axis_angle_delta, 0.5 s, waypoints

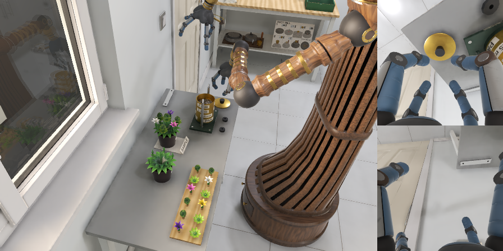R 676 -400 339, 35 -9 -93, 82 51 26, 169, tips 0 -94 179, 143 0 160, 0 95 179, -144 0 160. L 493 -187 121, 21 -16 -96, -9 98 -19, 69, tips 0 45 179, 44 0 178, 0 -44 179, -43 0 179. Camera 617 1286 1098, 4 -75 -66, -100 -6 2

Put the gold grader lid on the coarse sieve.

right position: 0.0 0.0 0.0; rotation: 0.22 0.93 0.29 0.5; gripper: 17.0; thumb: 0.0 0.0 0.0; index: 0.3 0.0 -0.3; middle: 0.0 0.0 0.0; ring: -0.3 0.0 -0.3
left position: 0.0 0.0 -3.0; rotation: -0.70 0.01 -0.71 0.7; gripper: 7.0; thumb: 0.0 0.0 0.0; index: 0.0 0.0 0.0; middle: 0.0 0.0 -0.1; ring: 0.0 0.0 0.0
